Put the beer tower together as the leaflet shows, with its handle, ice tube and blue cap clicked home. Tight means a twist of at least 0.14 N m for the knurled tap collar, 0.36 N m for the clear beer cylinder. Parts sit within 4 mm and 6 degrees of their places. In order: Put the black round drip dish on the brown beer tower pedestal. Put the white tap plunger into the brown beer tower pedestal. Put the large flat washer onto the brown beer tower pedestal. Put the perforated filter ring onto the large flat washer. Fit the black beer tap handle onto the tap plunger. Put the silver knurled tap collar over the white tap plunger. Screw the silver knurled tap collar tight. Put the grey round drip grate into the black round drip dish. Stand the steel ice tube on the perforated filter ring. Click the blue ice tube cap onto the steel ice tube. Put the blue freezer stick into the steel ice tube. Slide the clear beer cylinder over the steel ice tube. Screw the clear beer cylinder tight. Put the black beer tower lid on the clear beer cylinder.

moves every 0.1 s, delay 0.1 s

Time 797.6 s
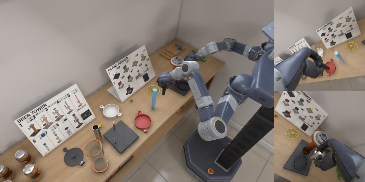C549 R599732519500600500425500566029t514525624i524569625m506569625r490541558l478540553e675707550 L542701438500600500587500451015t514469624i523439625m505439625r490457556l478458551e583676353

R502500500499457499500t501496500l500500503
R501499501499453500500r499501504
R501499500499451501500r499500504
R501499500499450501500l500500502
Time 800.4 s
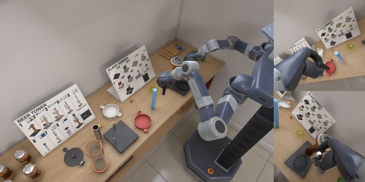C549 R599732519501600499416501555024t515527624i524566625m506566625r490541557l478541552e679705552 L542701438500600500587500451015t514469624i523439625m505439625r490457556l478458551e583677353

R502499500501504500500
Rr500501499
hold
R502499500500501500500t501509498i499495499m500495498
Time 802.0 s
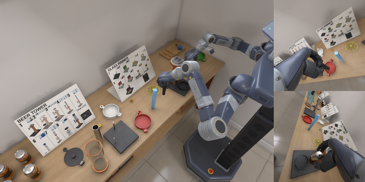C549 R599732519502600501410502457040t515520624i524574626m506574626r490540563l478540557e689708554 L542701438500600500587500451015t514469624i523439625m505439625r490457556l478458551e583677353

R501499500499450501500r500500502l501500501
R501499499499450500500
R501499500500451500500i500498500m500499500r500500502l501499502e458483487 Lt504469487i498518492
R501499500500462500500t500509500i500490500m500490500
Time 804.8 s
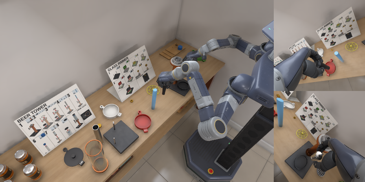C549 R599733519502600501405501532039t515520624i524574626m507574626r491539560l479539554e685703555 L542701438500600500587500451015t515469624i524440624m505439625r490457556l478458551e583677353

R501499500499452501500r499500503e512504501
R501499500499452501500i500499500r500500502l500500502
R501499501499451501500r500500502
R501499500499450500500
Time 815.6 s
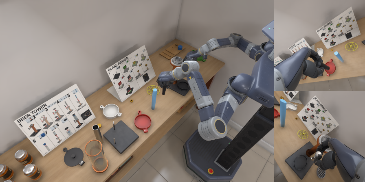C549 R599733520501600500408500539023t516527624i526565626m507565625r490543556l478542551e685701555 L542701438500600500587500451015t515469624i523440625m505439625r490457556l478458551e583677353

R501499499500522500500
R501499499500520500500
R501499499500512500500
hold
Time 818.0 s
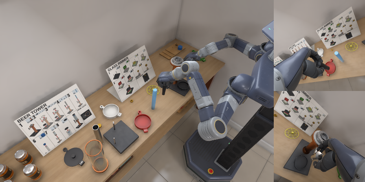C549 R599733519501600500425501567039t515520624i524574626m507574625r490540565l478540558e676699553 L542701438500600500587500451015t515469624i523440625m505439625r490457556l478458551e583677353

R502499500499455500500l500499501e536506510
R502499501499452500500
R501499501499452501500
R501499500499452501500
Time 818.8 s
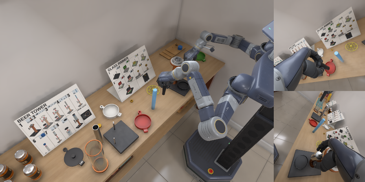C549 R599733519501600501419501442038t515520624i524573626m507574626r490540566l478539560e689704556 L542701438500600500587500451015t515469624i523440625m505439625r490457556l478458551e583677353

R502499500500496500500t500510500i500492499m500492500
R502500500500502500500t500505498i499495498m500498498
R502500501500503500500t501520493i498488496m499491495r500500498l501501498
Rt503533486i497482493m499484492r500500497
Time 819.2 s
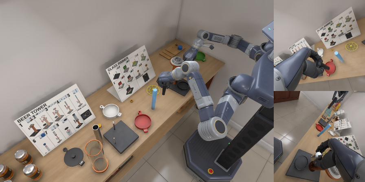C549 R599733519501600500427501432026t515525625i525565626m507567626r490540566l478539560e687704555 L542701438500600500587500451015t515469624i523440625m505439625r490457556l478458551e583677353

Rt504538483i496479492m499481491l501500497
Rt504537484i496479492r500500497l501500497
R501499500500501501500i496478492m499480492r500500497
R501499500500508500500l500500498
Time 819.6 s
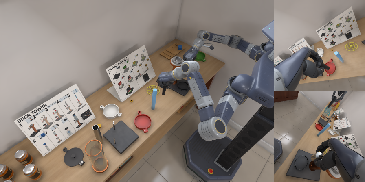C549 R599733519501600500426501433023t516528624i524564626m506567625r490540563l479539557e688704555 L542701438500600500587500451015t515469624i523440625m505439625r490457556l478458551e583677353

R501499500500517500500i496479492r500500497l500500498
R501499501501521500500
R501499501501521500500t505537483r500501497l500501498e508495503
R502499501500522501500
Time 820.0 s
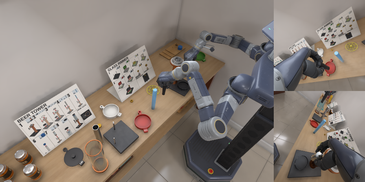C549 R599733519501600500413501450022t515527624i526563626m505566625r490540560l479540554e690704556 L542701438500600500587500451015t515469624i523440625m505439625r490457556l478458551e583677353

R502499501500521501500
R501499501500514500500m500481491r500501498l500501498
R501499501
hold
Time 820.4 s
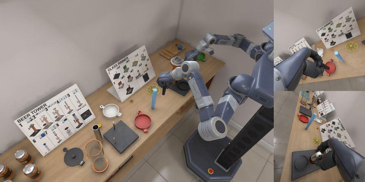C549 R599733519501600500403500476022t514528624i526563626m505566625r490541558l478541552e692703557 L542701438500600500587500451015t515469624i523440625m505439625r490457556l478458551e583677353

Ri495479492r499501499
R501499501500501500500
R501499501500508500500e499495501
R502499501501516500500
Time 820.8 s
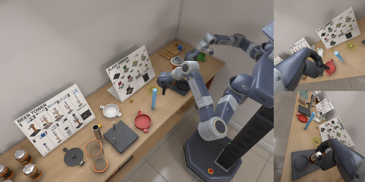C549 R599733519501600500402500479022t514527624i526563626m506566625r490542556l478541551e692703557 L542701438500600500587500451015t515469624i523440625m505439625r490457556l478458551e583677353

R502499501501521500500
R501499501500522500500
R501499502500523500500t510537483i494479491r500501500
R502499502501522500500e488492499
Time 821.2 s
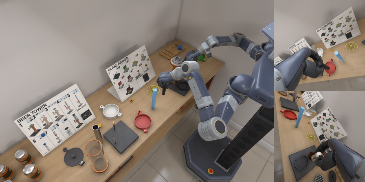C549 R599733519500600500400500509022t511528624i526562626m506566626r490542556l478541551e691701557 L542701438500600500587500451015t515469624i523440625m505439625r490457556l478458551e583677353

R502499502501515500500
hold
R502499503500502499500t513538483
hold
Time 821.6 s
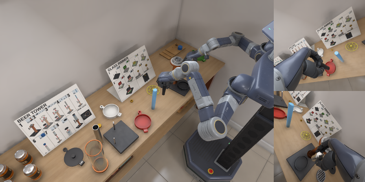C549 R599733518500600500403500526022t511528624i525562626m506566626r490543556l478541551e688699557 L542701438500600500587500451015t515469624i523440625m505439625r490457556l478458551e583677353

hold
R502499503501507500500
R502499503501514500500
R503499503500517499500t513538483
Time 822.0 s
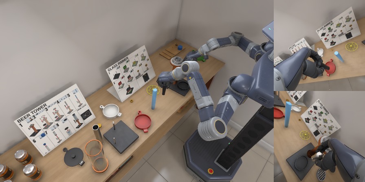C549 R599733519500600500405500532023t512527624i525563626m506566625r490543556l478541551e687699556 L542701438500600500587500451015t515469624i523440625m505439625r490457556l478458551e583677353

R503499502500517499500
R503499502500518499500
R502499500501517500500t515538482i496477490e484495496
R502499500501512500500
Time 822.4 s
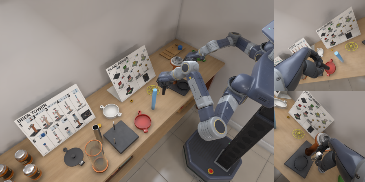C549 R599733519500600500416500554022t510528624i525564626m506565625r490543556l478541551e681698555 L542701438500600500587500451015t515469624i523440625m505439625r490457556l478458551e583677353

R502499499
Rt516538482i493475489m500485492
hold
Rt515533486i494477491m500487494
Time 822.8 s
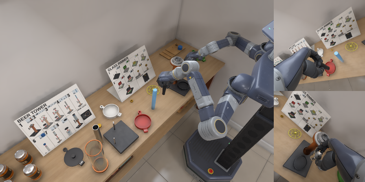C549 R599733520500600501420500560021t511528624i525565626m506563624r490543556l478541551e679697554 L542701438500600500587500451015t515469624i523440625m505439625r490457556l478458551e583677353

Rt507515496i499489497m500494498
Rt499500500i502499500m499501500
Rt499498500i502501500m499502500 Li498515494
Rt500498500i502502500m500503500
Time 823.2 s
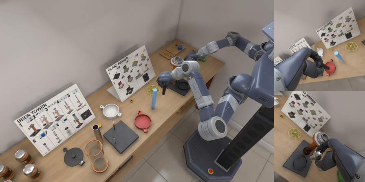C549 R599733520500600501420500560024t510526624i526566626m506564625r490543556l478541551e679697554 L542701438500600500587500451015t515469624i523440625m505439625r490457556l478458551e583677353

Rt501497499i501503499m500504500
Rt503491500i499510499m500511500r500499502l500500502
Rt504490500i498511499m500515500r500498506l500499503
Rt503493501i497508500m501510501r500499505l501498506
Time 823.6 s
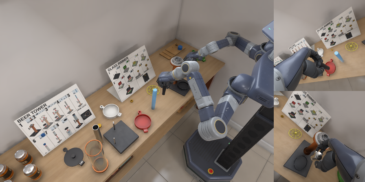C549 R599733519500600500420500560037t512520624i527572625m506572625r490542557l478541552e679697554 L542701438500600500587500451015t515469624i524440625m505439625r490457556l478458551e583677353

Rm501502500r500499503
Rt501500500r500500502l500500503
Rt501501500m500498500r500500502l500500502
Rr500500502l500500502
Rr500500502l501499502
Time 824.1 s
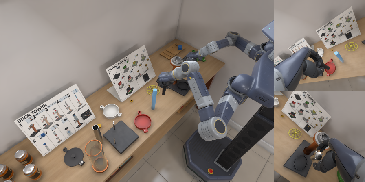C549 R599733519500600500420500560047t515516624i524578625m506578625r490541563l478540558e679697554 L542701438500600500587500451015t515469624i524440625m505439625r490457556l478458551e583677353

Rr500500502
hold
R502492500r500499501
R502483500r500499501
R502475501
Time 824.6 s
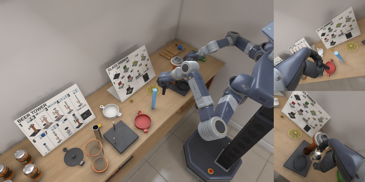C549 R599730519500600501420500560047t515516624i524578625m506578625r490541565l479539559e678697554 L542701438500600500587500451015t515469624i524440625m505439625r490457556l478458551e583677353

R502471502t500497500i500502500m500503500e497484501
R506473509t500489500i500511500m500511500e504484503
R512479518t500481500i500519500m500519500e516490507
R517493530t500477500i499521500m500523500e530502510
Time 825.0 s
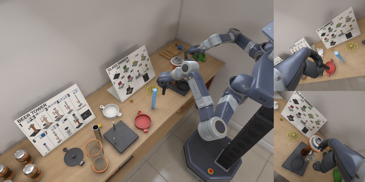C549 R600719522500600501420500560059t515510624i524584626m506584625r490540566l479539559e678691555 L542701438500600500587500451015t515469624i524440625m505439625r490457556l478458551e583677353

R520508539499501500500t500483499m500517500e538512509
R519520543e540518506 Lt505469486m500516492
R515526542500500500500i500503499e538520503
R512532537e531522499
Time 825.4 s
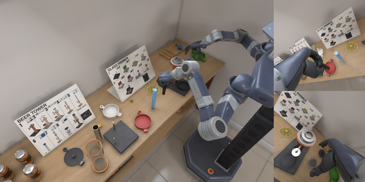C549 R608724539501600500421501561096t515490624i523602626m506604626r490540566l479539559e694694559 L542700438500600500587500451015t516469624i524439625m506439625r490457556l478458551e583676353

R510538532e529524497
R508542527e523525494
R507544524e519524493
R506546521e516523492
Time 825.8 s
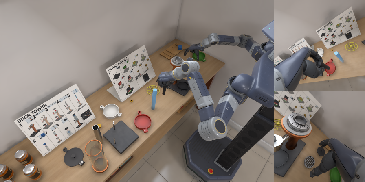C549 R611741553501600500420501561096t515490624i523604625m506604626r490540566l479539559e706705557 L542700438500600500587500451015t516469624i524439625m506439625r490457556l478458551e583677353

R506547519e513524490
R506547517e512522490
R506547515e509520490
R504544512500499501500
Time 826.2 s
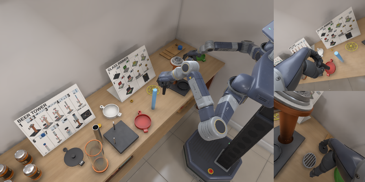C549 R613763561501600500420501561096t515490624i523604625m506604626r490540566l479539559e713715553 L542701438500600500587500451015t516469624i524439625m506439625r490457556l478458551e583677353

R503539510
R503529507
R503519503
R502510501
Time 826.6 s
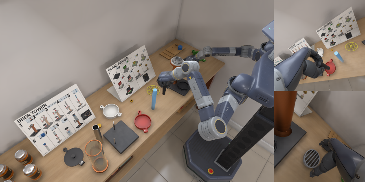C549 R614778565500600499420501560096t515490624i523604625m506604626r490540566l479539559e715722549 L542701438500600500587500451015t516469624i524439625m506439625r490457556l478458551e583677353

hold
hold
hold
R501499500
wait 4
R500499500
hold
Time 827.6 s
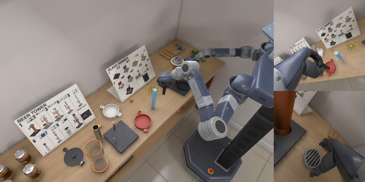C549 R615780566500600500420500560096t515490624i523604625m506604626r490540566l479539559e715723548 L542701438500600500587500451015t516469624i524439625m506439625r490457556l478458551e583677353

Lt503469487i497516493
hold
hold
R501507499e497500500
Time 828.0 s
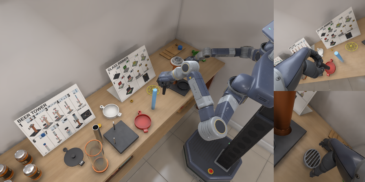C549 R614780566500600500420500560096t515490624i523604625m506604626r490540566l479539559e715723548 L542701438500600500587500451015t516469624i525440625m506439625r490457556l478458551e583677353

R500514500
R500519500
R500520500501500500500
R500516499
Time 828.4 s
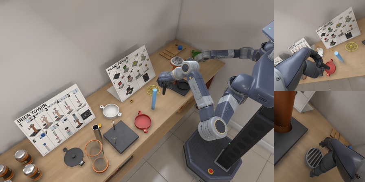C549 R614786566500600500420500560096t515490624i523604625m506604626r490540566l479539559e714725547 L542701438500600500587500451015t516469624i525440625m507439625r490457556l478458551e583677353

R500512499
R501506500
hold
hold
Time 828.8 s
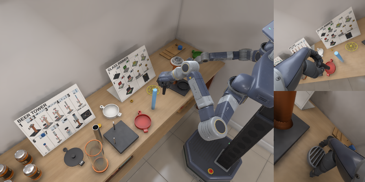C549 R614791566500600500420500560096t515490624i523604625m506604626r490540566l479539559e713728546 L542701438500600500587500451015t516469624i525440625m507439625r490457556l478458551e583677353

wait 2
Rt500508501i500492501m500496500
hold
Rm500496500
Rt500504500i500496500m500496500
Rt500504500i500496500m500496500
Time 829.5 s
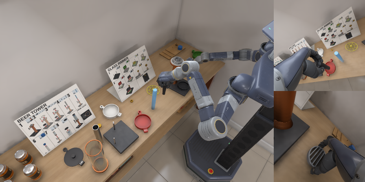C549 R614791566500600500420500560086t515498625i523596626m506601626r490540566l479539559e713728546 L542701438500600500587500451015t516469624i525440625m507439625r490457556l478458551e583677353

Rm500496500
Rt500499500i501500500m500496500
Rt500499500i500501500m500495500
Rm500495500
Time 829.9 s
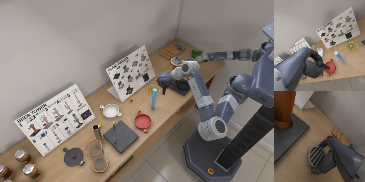C549 R614791566500600500420500560081t515499624i524594626m506595626r490540566l479539559e713728546 L542701438500600500587500451015t516469624i525440625m507439625r490457556l478458551e583677353

Rm500495500
Rm500500499
Rt500508501i500497501m500498500r500500499
Rt501515501i500494501m500495500r500500497l500500498
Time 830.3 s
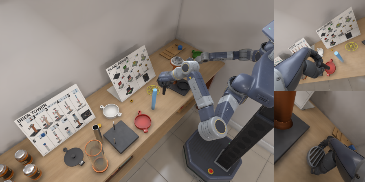C549 R614791566500600500420500560080t515498624i523594626m506592625r490540566l479539559e713728546 L542701438500600500587500451015t516469624i525440625m507439625r490457556l478458551e583677353

Rt501519501i500491501m500491500l501500497
Rr500500497
Rt500516500m500490499r500500497l501501497
hold
Rr500500497l500500498
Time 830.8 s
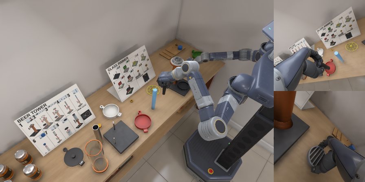C549 R614791566500600500420500560076t515502625i524592626m506592625r490540561l479539556e713728546 L542701438500600500587500451015t516469624i525440625m507439625r490457556l478458551e583677353

Rr500501497l500500498
R501494499
R501485499r500501497l500501498e500492506
R502476499500501500500
R504471496
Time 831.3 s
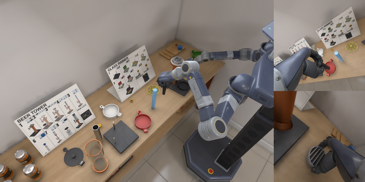C549 R614788566500600500420500560076t515502625i524592626m506592625r490541558l479540553e714726547 L542701438500600500587500451015t516469624i525440625m507439625r490457556l478458551e583677353

R509475485500504500500i499493500r500501499l500501499
R517485469500507500500e511506494
R516491456500510500500e506513490
R508489451500511500500r499501499l500501499e492516490
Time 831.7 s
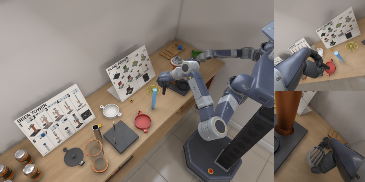C549 R618778559500600500424500565076t515501625i524592626m506592625r490542557l478541552e717725547 L542701438500600500587500451015t516469624i525440625m507439625r490457556l478458551e583677353

R500488448499512500500e478516491
R495489447499512499500e467516491
R494493447500512499500e460517488
R494501446500513500500e458518484
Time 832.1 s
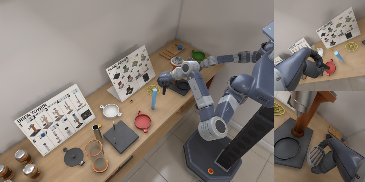C549 R619773537500600500437500577076t515501625i524592626m506592625r489542556l478542551e710733542 L542700438500600500587500451015t516469624i525440625m507439625r490457556l478458551e583677353

R491508448500515500500e455518478
R485512452500516500500e450515473
R478512463500516500500e451509473
R471509480500515500500e454501478
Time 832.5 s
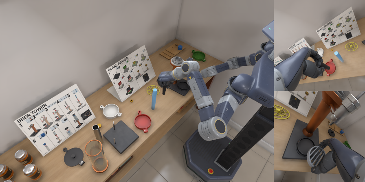C549 R614776514500600500455500590076t515501625i524592626m506592625r489542556l478542551e690740533 L542700438500600500587500451015t516469624i525440625m507439625r490457556l478458551e583677353

R471506494500511500500
R479504503499507500500
R489502506
R497500503500501501500
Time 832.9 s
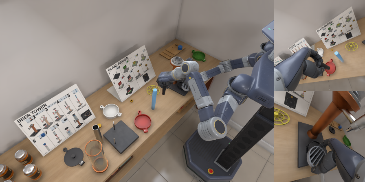C549 R602779510501600500472500596076t515501625i524592626m506592625r489542556l478542551e675739526 L542701438500600500587500451015t516469624i525440625m507439625r490457556l478458551e583677353

hold
hold
hold
hold
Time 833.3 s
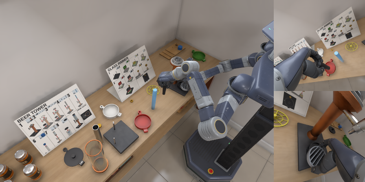C549 R601779510500600500473500596076t515501625i524592626m506592625r489542556l478542551e674739526 L542700438500600500587500451015t516469624i525440625m507439625r490457556l478458551e583677353

hold
R500500508503500501500
R498501516506500502500
R497501519508500502500
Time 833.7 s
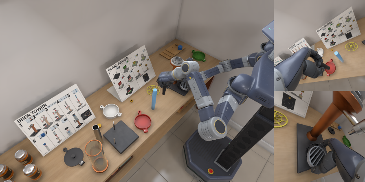C549 R600780513499600503473497596076t515501625i524592626m506592625r489542556l478542551e674739526 L542701438500600500587500451015t516469624i525440625m507439625r490457556l478458551e583677353

R497502517507500502500
R498504511505500502500
R500505504
R502505498
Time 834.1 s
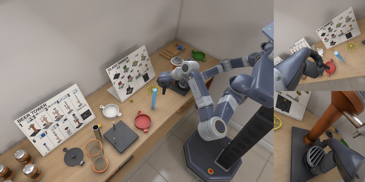C549 R599781519497599512473488596076t515501625i524592626m506592625r489542556l478542551e675739527 L542701438500600500587500451015t516469624i525440625m507439625r490457556l478458551e583677353

R503503496499500500500
R502502497496500499500e499498502
R501502499493500498500
R501503502492500498500
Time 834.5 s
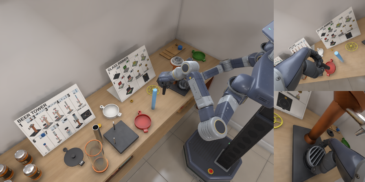C549 R599783518498600508473492596076t515502625i524592626m506592625r489542556l478542551e676739527 L542701438500600500587500451015t516469624i525440625m507439625r490457556l478458551e583677353

R500503504493500499500
R500502503496500499500
hold
hold
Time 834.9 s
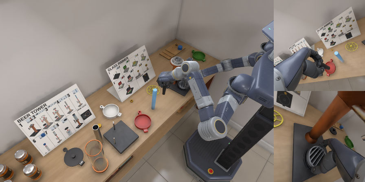C549 R599784519500600500473500596076t515502625i524592626m506592625r489542556l478542551e677739528 L542701438500600500587500451015t516469624i525440625m507439625r490457556l478458551e583677353

hold
Rt500508500i500496500m500496500
R502500500t500501500i500501500m500500501
Rt500499500i500502500m500502500
Rt500498500i500503500m500503500
Rt500497500i500504500m500504500
